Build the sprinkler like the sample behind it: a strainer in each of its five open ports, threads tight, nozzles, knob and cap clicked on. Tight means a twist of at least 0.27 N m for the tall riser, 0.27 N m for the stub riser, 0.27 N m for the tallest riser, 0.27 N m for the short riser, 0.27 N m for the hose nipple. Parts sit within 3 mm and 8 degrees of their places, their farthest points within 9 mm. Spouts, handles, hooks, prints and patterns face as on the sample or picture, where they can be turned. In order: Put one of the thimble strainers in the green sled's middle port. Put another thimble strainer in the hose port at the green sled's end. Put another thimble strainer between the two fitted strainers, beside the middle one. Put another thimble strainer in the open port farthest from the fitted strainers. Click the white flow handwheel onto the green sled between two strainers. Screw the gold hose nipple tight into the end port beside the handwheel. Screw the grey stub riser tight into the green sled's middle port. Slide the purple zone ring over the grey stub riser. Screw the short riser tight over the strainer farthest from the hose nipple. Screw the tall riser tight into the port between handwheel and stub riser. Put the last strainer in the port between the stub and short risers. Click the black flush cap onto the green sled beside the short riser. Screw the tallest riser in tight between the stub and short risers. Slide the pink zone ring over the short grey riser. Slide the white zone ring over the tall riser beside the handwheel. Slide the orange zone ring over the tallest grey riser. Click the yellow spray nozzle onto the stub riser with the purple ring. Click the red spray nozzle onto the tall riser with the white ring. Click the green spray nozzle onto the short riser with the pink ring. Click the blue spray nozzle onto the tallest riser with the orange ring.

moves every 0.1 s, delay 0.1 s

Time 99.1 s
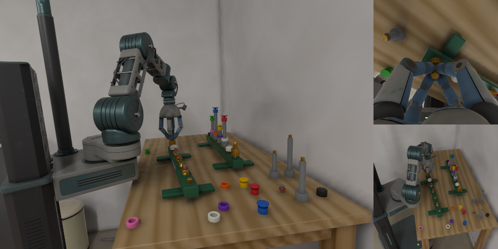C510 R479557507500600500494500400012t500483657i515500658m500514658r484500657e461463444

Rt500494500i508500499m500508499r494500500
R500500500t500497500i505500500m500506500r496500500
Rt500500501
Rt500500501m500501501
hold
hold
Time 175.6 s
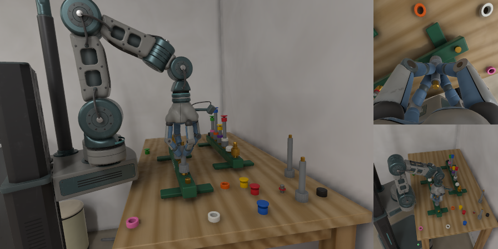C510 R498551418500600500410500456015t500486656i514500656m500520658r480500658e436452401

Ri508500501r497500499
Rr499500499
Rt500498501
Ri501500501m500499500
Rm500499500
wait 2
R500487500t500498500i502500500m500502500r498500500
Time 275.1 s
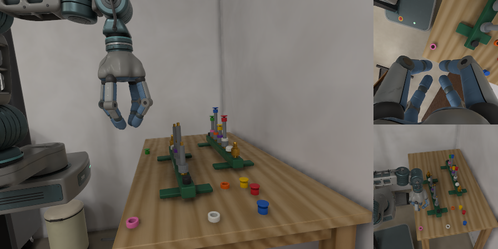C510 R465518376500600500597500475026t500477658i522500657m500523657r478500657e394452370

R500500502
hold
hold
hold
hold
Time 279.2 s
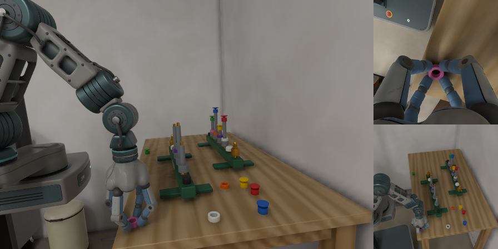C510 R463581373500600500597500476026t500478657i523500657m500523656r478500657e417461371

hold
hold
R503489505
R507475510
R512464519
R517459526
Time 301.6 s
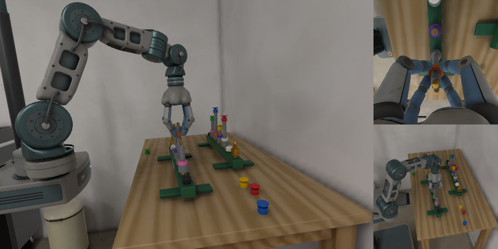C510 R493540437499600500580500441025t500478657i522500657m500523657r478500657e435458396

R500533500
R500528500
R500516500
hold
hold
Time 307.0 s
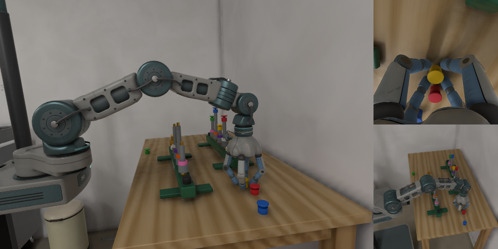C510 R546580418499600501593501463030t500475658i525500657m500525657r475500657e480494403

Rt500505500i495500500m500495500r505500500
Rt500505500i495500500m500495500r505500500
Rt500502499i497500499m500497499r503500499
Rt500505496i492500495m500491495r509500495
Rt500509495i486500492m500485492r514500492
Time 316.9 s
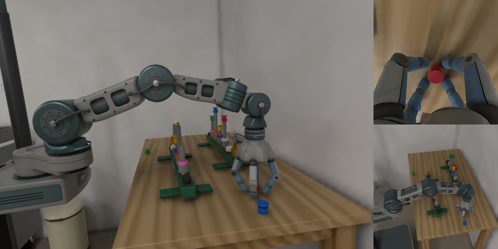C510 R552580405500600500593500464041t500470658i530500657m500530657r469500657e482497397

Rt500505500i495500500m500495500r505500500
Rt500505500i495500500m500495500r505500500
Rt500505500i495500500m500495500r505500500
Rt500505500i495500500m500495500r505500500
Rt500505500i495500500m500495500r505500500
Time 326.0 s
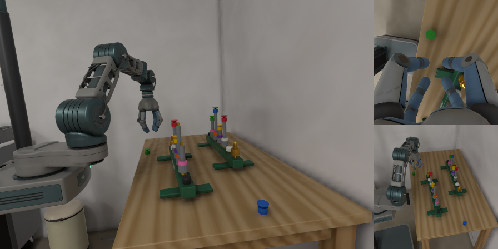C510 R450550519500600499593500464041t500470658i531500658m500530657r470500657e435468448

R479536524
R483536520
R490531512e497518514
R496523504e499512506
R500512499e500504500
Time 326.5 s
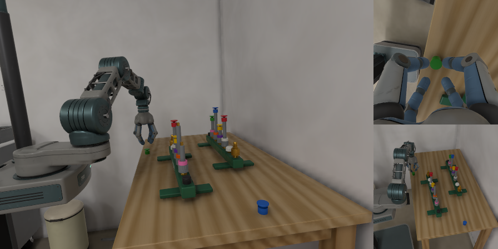C510 R441568529500600499593500464041t500470658i531500658m500530657r470500657e432478462

hold
R500500500
hold
R500502500
R501510500
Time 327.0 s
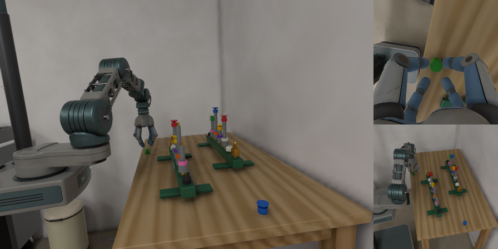C510 R441570529500600500593500464041t500470658i531500658m500530657r470500657e432479462

R501518499
R501523499
R500523500
R500515499
hold
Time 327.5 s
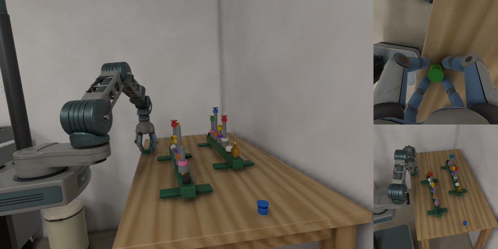C510 R442580529500600500593500464041t500470658i531500658m500530657r470500657e433482465

hold
Rt500505500i495500500m500496501r504500501
hold
Rt500506500i495500500m500496500r505500500
Rt500506500i495500500m500494500r506500500
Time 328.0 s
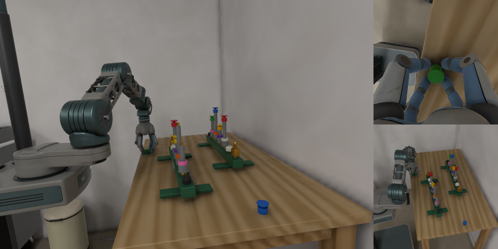C510 R442580529500600500593500464034t500474658i527500658m500527658r473500658e433483465

Rt500506500i495500500m500494500r506500500
Rt500506500i495500500m500495500r506500500
Rt500506500i495500500m500494500r506500500
Rt500501500i495500500m500499500r506500500
Rt500504498i495500498m500494497r505500497
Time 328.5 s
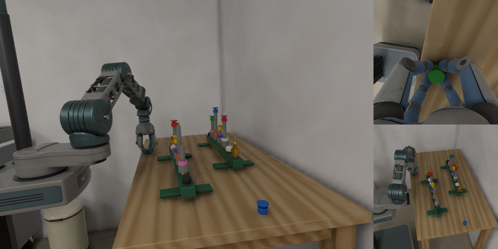C510 R442580529500600500593500464022t500481659i522500658m500522659r480500659e433483465

Rt500507496i490500495m500488494r510500494
Rt500511494i484500491m500483491r516500491
hold
hold
hold
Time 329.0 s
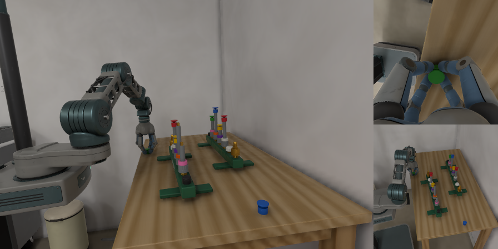C510 R442580529500600500593500464020t500482657i520500657m500521658r481500657e433483465

R500487499t500517490i475500485m500473484r526500484
R502473497t500527483i462500472m500460471r539500471
R507463487t500530480i458500467m500456466r543500466
R513460477t500529481
R517461469
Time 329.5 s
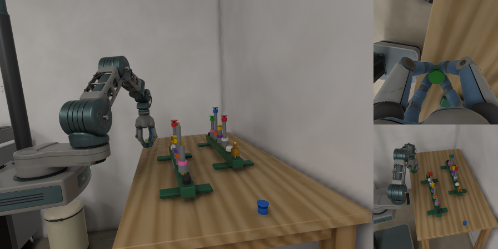C510 R444568525500600500593500464018t500483656i519500657m500520657r482500657e433478460

R519464465m500456465
R520467462
R521470461
R522472459
R522473459e503490462
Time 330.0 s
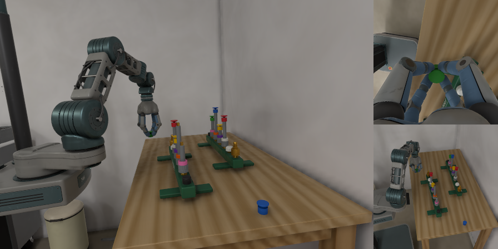C510 R453550505500600501593500464018t500483656i519500657m500520657r482500657e435466440

R523474458
R523475457
R523477458
R523478458
R524479456
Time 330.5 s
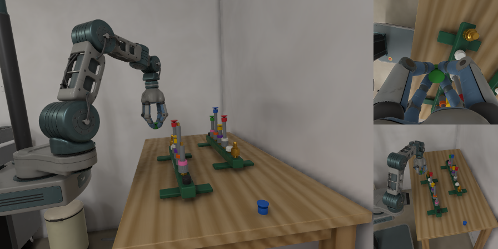C510 R465536481500600501593500464018t500483656i519500657m500520657r482500657e434459419

R524480455
R524481456
R524482456
R524484456
R525485455
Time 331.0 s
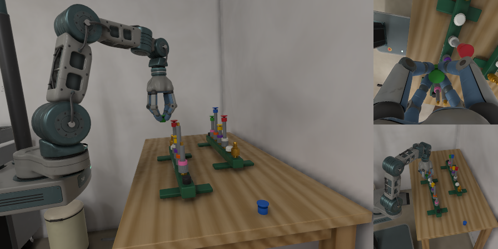C510 R477526456500600501593500464018t500483656i519500657m500520657r482500657e431456402

R525487454
R525489454
R525493454
R525497454
R522507459
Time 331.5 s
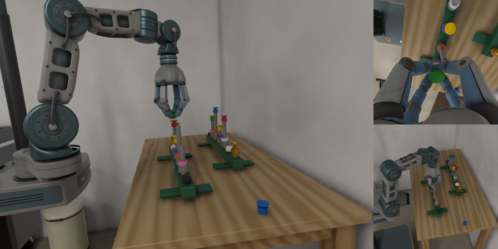C510 R490520430500600501593501464018t500483656i519500657m500520657r482500657e429455392

R517516468
R510522482t500527482i458501467m500455464r543501466
R504522493
R501513499
hold
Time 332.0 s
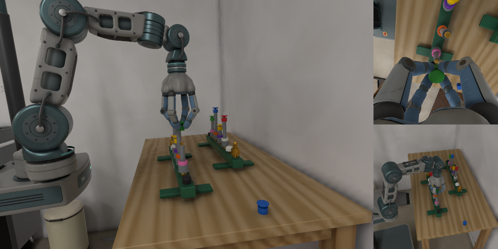C510 R495529418499600500593501464018t500483656i519500657m500520657r482500657e430456389

hold
hold
Rt500527483i458501467r543501466
R500507500i458501467r543501466e502503498
R500518500i458501467r543501466e503505498
R500523499i458501467r543501466
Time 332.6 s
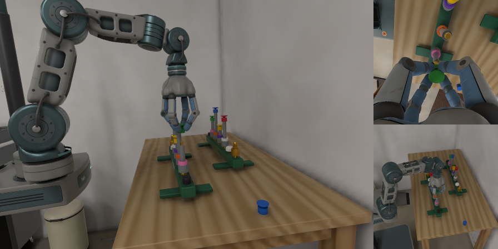C510 R496531418500600500593500464018t500483656i519500657m500520657r482500657e431456388

R500520500i458501467r543501466
R500515500i458501467r543501466
R500512500i458501467r543501466
R500508500i458501467r543501466
Ri458502467r543501466
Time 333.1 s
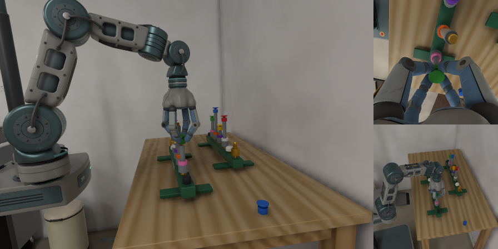C510 R496540418500600500593500464018t500483656i519500657m500520657r482500657e432457389

R500505500i458502467r543502465
Ri458502467r543502465
Ri458502467r543502465
R500506500i458502467r543502466
R500509500i458502467r543502466
R500512500i458502467r543502465
R500515500t500529481m500456466r542500466
R500517500
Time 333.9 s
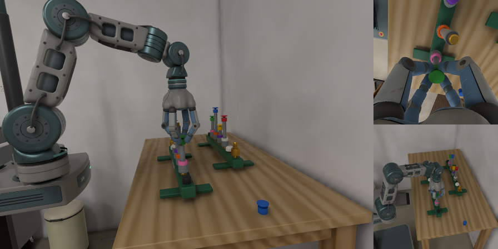C510 R496540418501600500593500464018t500483656i519500656m500520657r482500657e432457389

R500516500
R500517500
R500517500
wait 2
R500513500
R500508500t500522487i467500478m500465477r534500477
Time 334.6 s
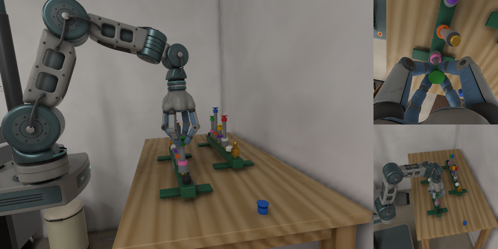C510 R495542418501600500593499464018t500483656i519500656m500520657r482500656e432458389

R500505500t500508496i488500494m500487494r513500494
R500501500t500499500i501500500m500501500r499500500
R500501500t500497500i503500500m500503500r497500500
Rt500495500i504500500m500505500r495500500
Rt500489500i510500500m500509500r490500500
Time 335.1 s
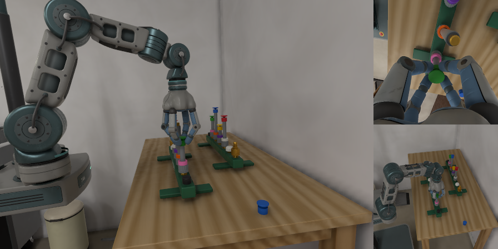C510 R495541418500600500593500464024t500480656i522500657m500523658r479500657e432458389

Rt500490501i510500500m500509500r490500500
Ri506500500m500505500r493500500
Rm500501500
Ri500500501
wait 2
R501488500
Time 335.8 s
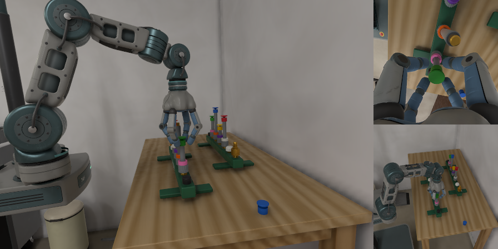C510 R495542418500600500593500464042t500470657i531500658m500531658r469500657e433458389

R503476498
R511474492
R522479486
R533493479
R539506474
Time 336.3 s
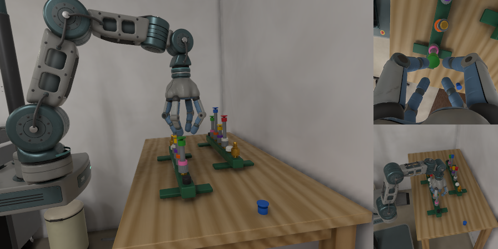C510 R502531414500600500593500464042t500470657i531500658m500531658r469500657e437458388

R542516472
R541521473
R540525474
R539528475
R538530476e534526496
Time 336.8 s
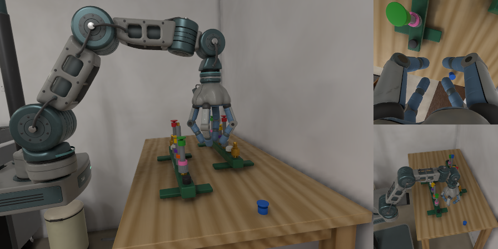C510 R521539400499600500593501464042t500470657i531500658m500531658r469500657e451465387

R538531476e533529495
R536532476e533531495
R535534478e532531497
R532536479e529532497
R528535483
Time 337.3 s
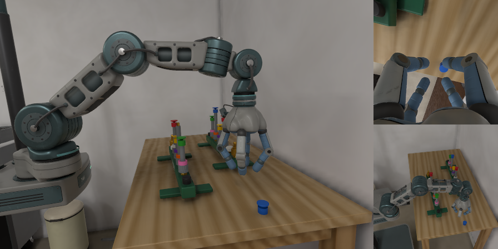C510 R541556386499600500593501464042t500470657i531500658m500531658r469500657e470481384

R517531489
R508525496
R502514499
hold
hold
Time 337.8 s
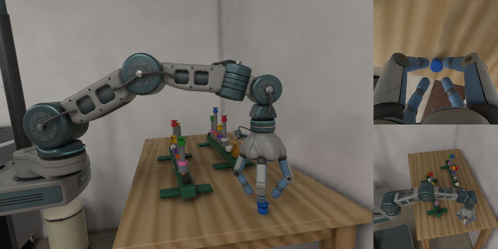C510 R549570380499600500593501464042t500470657i531500658m500531658r469500657e478492383

hold
R502510500
R502519499
R502523500
R500521500
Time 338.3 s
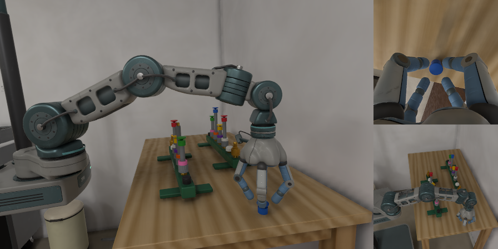C510 R549574380500600500593500464042t500470657i531500658m500531658r469500657e479494383

R500513500
R500505500
hold
Rt500504501i494500500m500495500r504500501
hold
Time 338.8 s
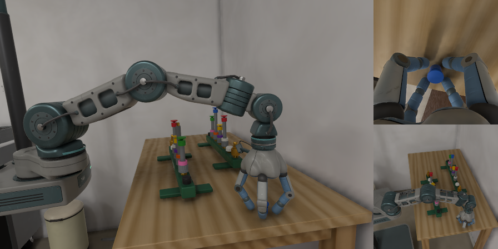C510 R549580380500600500593500464042t500470657i531500658m500531658r469500657e480496383

Rt500505500i494500500m500495500r504500500
Rt500506500i494500500m500495500r506500500
Rt500506500i494500500m500495500r506500500
Rt500506500i494500500m500495500r505500500
Rt500506500i494500500m500495500r506500500
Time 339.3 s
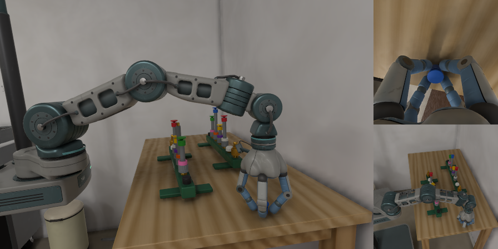C510 R549580380500600500593500464025t500478658i521500658m500523658r477500658e480496383

Rt500502500i497500500m500497500r506500500
Rt500503498i495500498m500495498r505500498
Rt500507496i489500494m500489495r510500495
Rt500510495i485500492m500486493r513500493
Rt500508496i488500494m500489494r511500494
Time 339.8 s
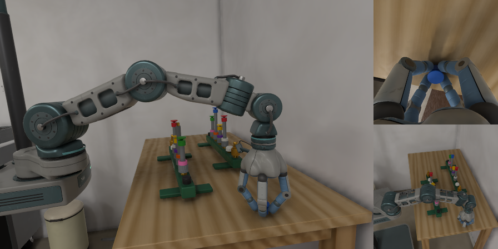C510 R549580380500600500593500464021t500481658i519500658m500521658r479500658e480496383

hold
hold
R496489503t500513494i480500489m500480490r520500490
R491477508t500520489i469500480m500469481r531500481
R484468515t500524486i464500475m500464476r536500476
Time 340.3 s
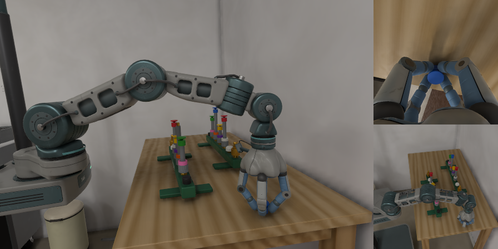C510 R549579380500600500593500464020t500481657i518500658m500521657r479500657e479495383

R478465521t500524485i464500474r536500475e478472504
R474463524t500525484i462500472m500462473r537500473
R472463525t500527482i459500468m500459469r541500469
R472464526t500528482i458500466m500458467r542500468
R472465526
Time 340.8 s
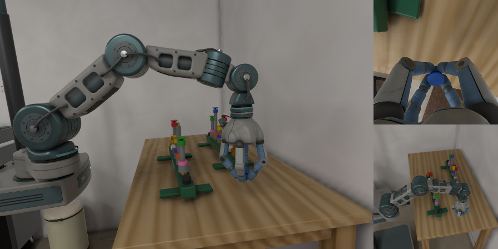C510 R537560392501600500593499464017t500483656i517500657m500519657r481500656e467479387

R471466527
R471466528
R471466528
R471467527
R471467528
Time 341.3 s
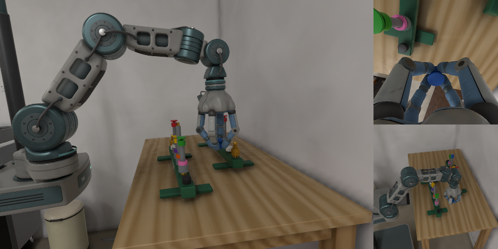C510 R522541407501600500593499464017t500483656i517500657m500519657r481500656e452466391

R470467529
R470468529
R470469528
R470470529
R469471530e487496503
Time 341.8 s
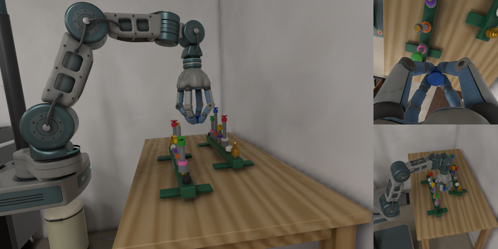C510 R507524423501600500593499463017t500483656i517500657m500519657r481500656e440458394

R471475528e490498502
R474482523e490495506
R484498515e492494506
R493510508e496496503
R498509502
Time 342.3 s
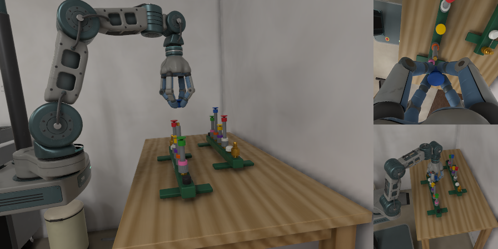C510 R493513437500600500593500464017t500483656i517500657m500519657r481500656e433455397

hold
hold
Rt500527483i458501466m500457466r541501467
R500502500
R500513500
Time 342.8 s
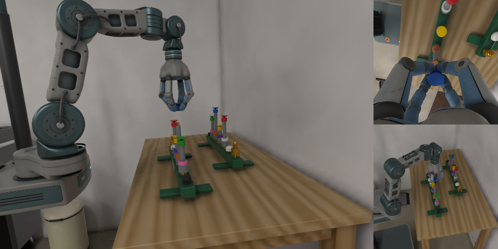C510 R492516437500600500593500464017t500483656i517500657m500519657r481500656e433455397

R500524500
R500525500
R500520500
R500514500
R500510500
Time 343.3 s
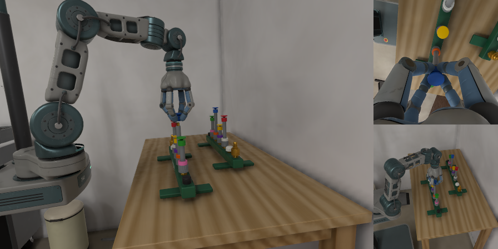C510 R492526437500600500593500464017t500483656i517500657m500519657r481500656e433455397

R500506500
hold
R500504500
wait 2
R500507500
R500510500
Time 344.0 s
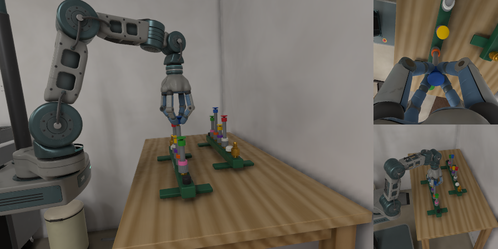C510 R493528437500600500593500464017t500483656i517500657m500519657r481500656e434456397

R499512501
R499514501t500528481m500458467r541500468
R500517501
R500519501
hold
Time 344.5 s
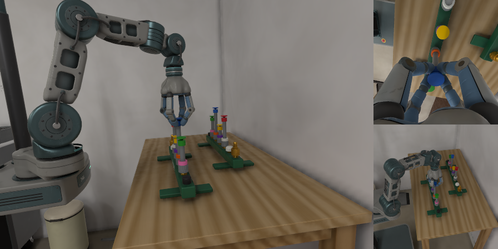C510 R493530437501600500593500463016t500483656i517500656m500519656r481500656e434456397

hold
R500508501t500522487i467500477m500467478r533500478
R500502501t500508496i488500494m500488494r512500494
R500501501t500499500i501500500m500501500r499500500
Rt500497500i503500500m500503500r497500500
